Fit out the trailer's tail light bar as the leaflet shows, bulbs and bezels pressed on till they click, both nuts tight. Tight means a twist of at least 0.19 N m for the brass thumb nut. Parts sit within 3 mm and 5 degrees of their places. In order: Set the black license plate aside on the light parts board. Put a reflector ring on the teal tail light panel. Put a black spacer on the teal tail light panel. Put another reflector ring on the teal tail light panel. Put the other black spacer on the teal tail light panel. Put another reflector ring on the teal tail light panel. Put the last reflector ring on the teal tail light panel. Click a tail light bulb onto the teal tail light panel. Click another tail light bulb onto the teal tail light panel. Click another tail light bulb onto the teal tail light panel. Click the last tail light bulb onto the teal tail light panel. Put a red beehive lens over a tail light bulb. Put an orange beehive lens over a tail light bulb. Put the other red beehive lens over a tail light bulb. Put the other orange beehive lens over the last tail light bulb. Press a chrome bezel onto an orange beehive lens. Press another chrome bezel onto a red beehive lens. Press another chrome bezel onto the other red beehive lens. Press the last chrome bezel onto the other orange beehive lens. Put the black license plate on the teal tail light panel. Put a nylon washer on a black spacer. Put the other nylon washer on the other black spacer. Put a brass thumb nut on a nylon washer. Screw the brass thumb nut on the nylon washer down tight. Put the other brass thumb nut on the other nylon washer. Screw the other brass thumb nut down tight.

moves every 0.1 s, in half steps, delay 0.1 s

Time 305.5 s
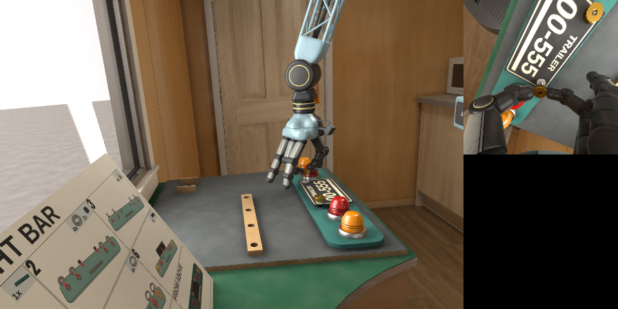C515 R549577476500600501414500449019t500476658i530595676m500519660r470606672e594404453

R497504497
R497508494
R499514496
R500516497
R500518500
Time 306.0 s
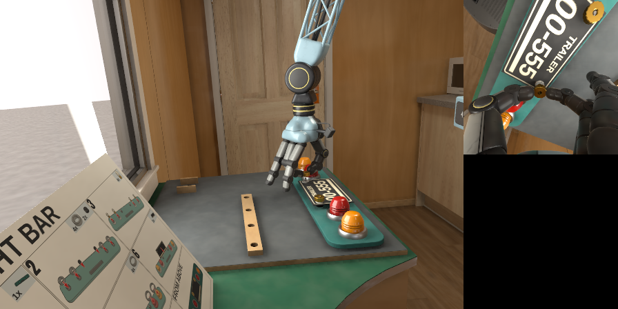C515 R548579475500600501414500449019t500476658i530595676m500519660r470606672e592405453

R500514500
R500510500
R500508500499504501500
R500506500499530501500
R500502500500558500500
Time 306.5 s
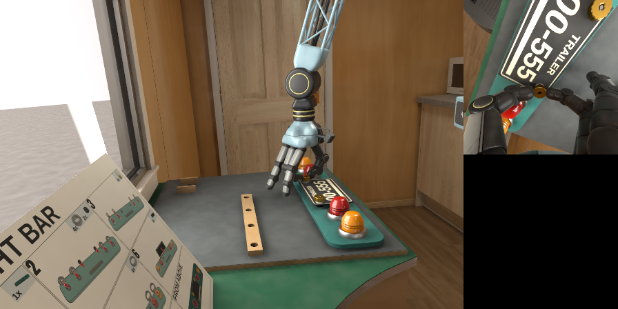C515 R548583475500600500412500452019t500476658i530595676m500519660r470606672e590407454

R499502499500570500500
R497502500500564500500
R499502501500540500500
R499502499500516500500
hold
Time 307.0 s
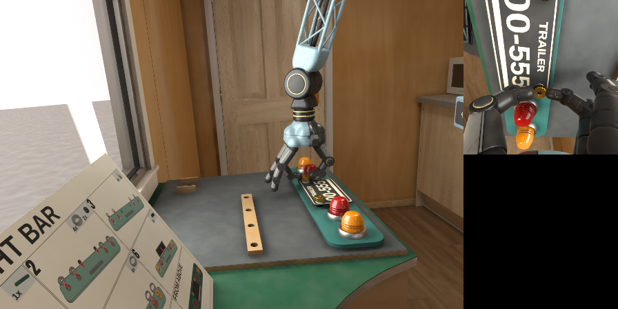C515 R548583475500600500400500499019t500476658i530595676m500518660r470606672e588408449

hold
Rt500502499m500497499
R499500499t500499500m500499500r500501500
Rm500501500
hold
R500500500t500499500m500501500r500500501
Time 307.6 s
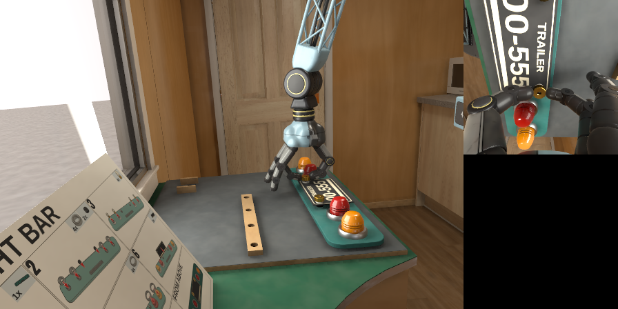C515 R548583475500600500400500499021t500475658i530595676m500519660r470606672e588408449

Rt500499500i500502499m500502500
Rt500496500m500505500r500501500
Rt500495500
Rt500496500
Rt500499500i500512494m500502500r500509494
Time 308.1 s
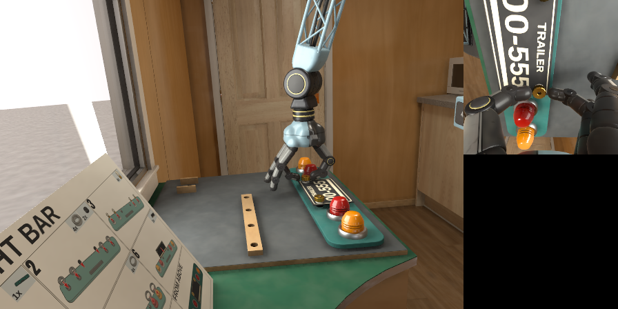C515 R548583475500600500400500499029t500471658i530596675m500524660r470606671e588408449

Rt500501500i500519489r500511492
Ri500517490m500501500r500514490
Ri500514491r500508493
Ri500510493r500508493
R500502500i500508493
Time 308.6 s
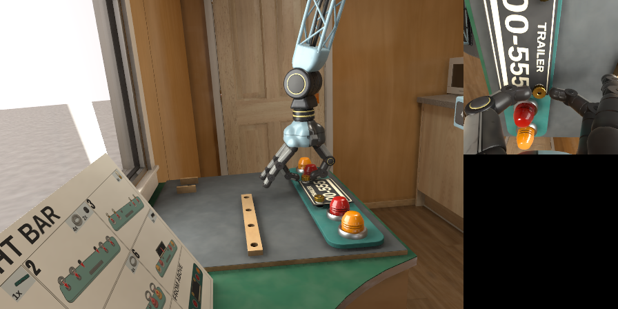C515 R548583475500600500400500499031t500471657i530618663m500525660r470619662e588408449

R501504501i500505496r500505496
R500506503r500505496
Rr500504496
R500500500
Rr500503497
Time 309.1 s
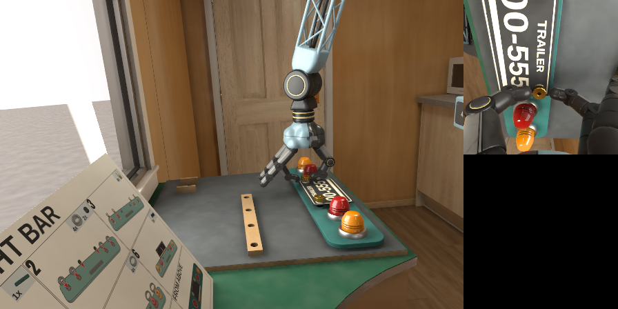C515 R548583476500600500400500499030t500472657i530625657m500525660r470622660e587408449

hold
hold
R516498482
R529498469
R520498489
R504500524
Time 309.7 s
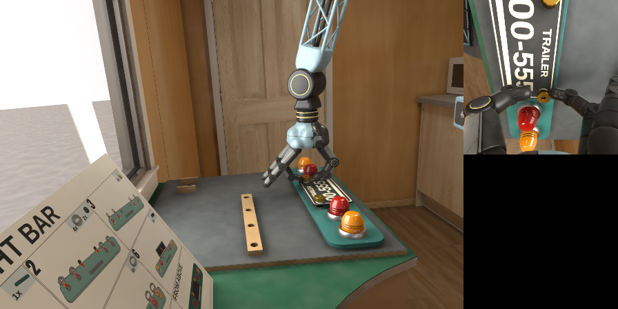C515 R552583472500600500400500499032t500472657i530624657m500527660r470622659e589407448

R499500548
R502500551
R480500534m500495498
R450500512
R461500482m500499500e481510474
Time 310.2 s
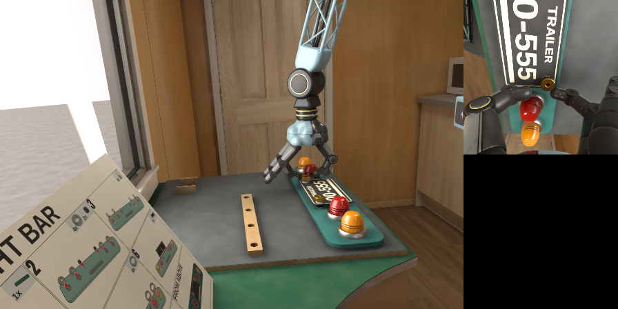C515 R550583480500600500400500499031t500472657i530624657m500526660r470622659e588408453

R492500460e492500466
R501498446t500502500
R495500446
R516500468500500500500t500505499
R547500497t500505499
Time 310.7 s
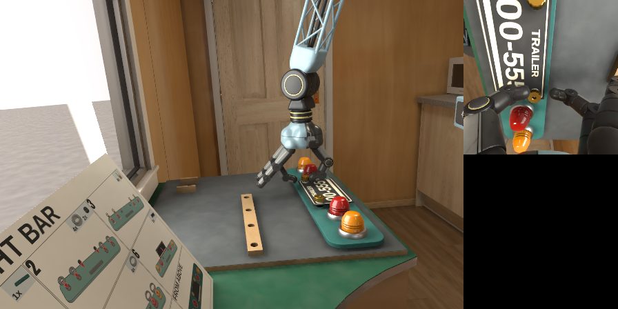C515 R545583472500600500400500499033t500469659i530624657m500525660r470622659e586408446

R542500523t500502500
R513500537t500499500
R499502545t500499500
R502502548
R480500534m500496499
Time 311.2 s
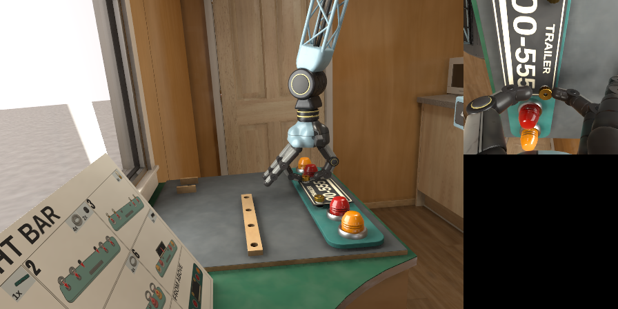C515 R551583476500600500400500498033t500472658i530624657m500529661r470622659e589407450

R452500513m500496498
R461500482m500499499
R491500459
R501498446m500501501
R494500445
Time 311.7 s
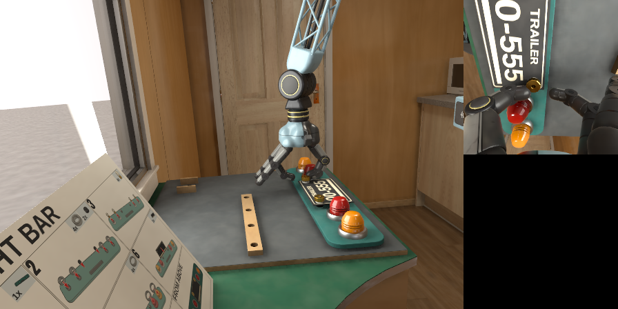C515 R546583476500600499400500499033t500469659i530624657m500525659r470622659e587409449

R518500466t500505499
R548500495
R541500522
R512500538t500500499
R498500547t500499500
